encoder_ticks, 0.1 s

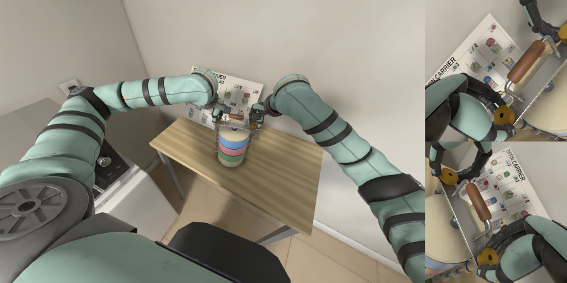R joints 66 24 -42 97 78 -105 69, 507 19 236, 1 0 -100, 86 51 1, 23, tips 13 20 105, 21 55 106, 6 56 106. L joints 70 60 -57 117 85 -100 100, 491 162 234, 0 0 -100, -100 2 0, 24, tips 13 -18 104, 20 -55 106, 5 -56 105. Torso joints 354. Base. Head 20 47. Camera 85 28 592, 61 23 -76, 34 -94 -1
2800,2319,1570,3150,2935,849,2835,23,13,20,105,21,55,106,6,56,106,2847,2726,1396,3375,3019,912,3185,24,13,-18,104,20,-55,106,5,-56,105,354,0,0,2048,2275,2585

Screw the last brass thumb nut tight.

2800,2320,1570,3152,2935,848,2836,5,15,45,96,18,45,102,5,45,101,2847,2727,1396,3376,3020,912,3186,6,15,-41,98,18,-44,102,5,-46,101,354,0,0,2048,2274,2585
